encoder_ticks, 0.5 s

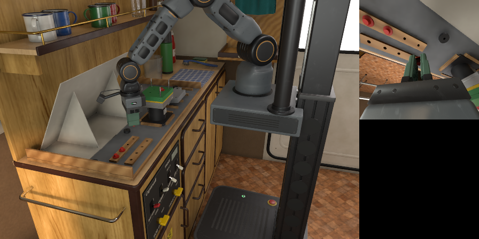R joints -42 42 96 0 41 0, 424 327 892, 1 0 -100, 67 -74 0, 11. Torso joints 537. Base. Camera -80 1121 1341, 34 -83 -44, -93 -37 -2
1571,2532,3140,2047,2516,2046,11,537,0,0,2048

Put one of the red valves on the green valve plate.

1691,2343,3314,2048,2536,2084,8,537,0,0,2048
